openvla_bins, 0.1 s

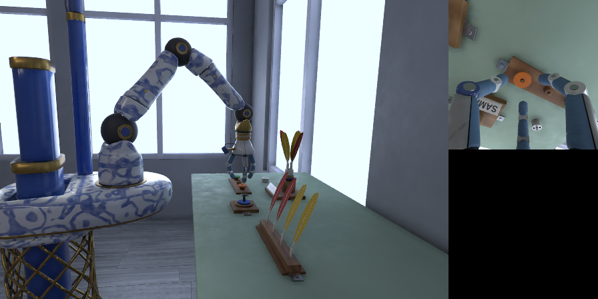R 72 108 1147, -1 99 16, -12 -16 98, 60, tips 0 -38 146, 33 19 146, -33 19 146. Base. Camera 345, 2 -99 -16

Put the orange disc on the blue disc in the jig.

128 133 129 128 128 128 93 128 130 128 126 127 128 130 127 128 128 128 128
